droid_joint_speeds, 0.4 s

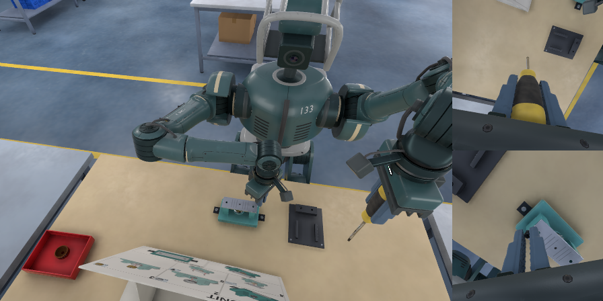R joints 101 24 -90 120 -79 89 -141, 326 -35 103, 0 0 -100, 84 -55 0, 8. L joints 145 17 -127 61 -38 105 126, 479 159 380, -1 0 -100, -100 -5 1, 29. Torso joints 333. Base. Camera 758 -59 790, -66 -13 -74, -18 98 -1

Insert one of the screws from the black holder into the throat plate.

[-0.07, 0.13, 0.00, 0.07, -0.08, 0.02, -0.58, 0.96, 0.00, 0.00, 0.00, 0.00, 0.00, 0.00, 0.00, 1.00, 0.000, 0.000, 0.000, 0.000]
